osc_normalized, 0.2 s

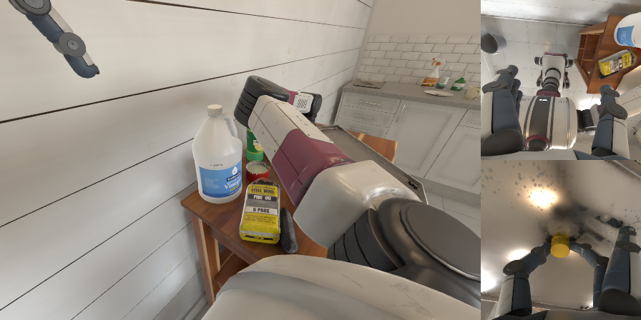R 350 -778 36, -4 -15 -99, 97 -25 0, 25, tips 0 -23 145, 23 93 138, 0 20 146, -23 90 139. L 384 -67 444, 0 0 -100, 0 -100 0, 126, tips 0 76 145, 23 -74 147, 0 -74 147, -23 -74 147. Camera 132 -70 465, 52 -66 -54, -79 -61 0

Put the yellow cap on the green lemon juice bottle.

[0.000, 0.000, 0.000, 0.000, 0.000, 0.000, 0.84, 0.000, 0.000, 0.000, 0.000, 0.000, 0.000, 0.000, 0.000, 0.000, 0.000, -0.033, 0.023, 0.000, 0.000, 0.000, 0.000, 0.000, 0.000, -1.00, 0.000, 0.000, 0.000, 0.000, 0.000, 0.000, 0.000, 0.000, 0.000, 0.000, 0.000, 0.000]
